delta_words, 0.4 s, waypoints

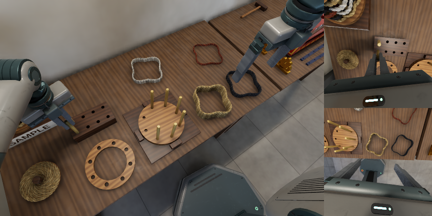R 299 400 341, 0 100 0, 89 0 45, 128. L -290 569 224, -1 100 0, 69 1 72, 11. Base. Camera 701, 5 89 45, 100 -5 0

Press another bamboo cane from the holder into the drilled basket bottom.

R right 0 tipaway 0 L left 1 up 23 tipaway 0 close 11 B500500500
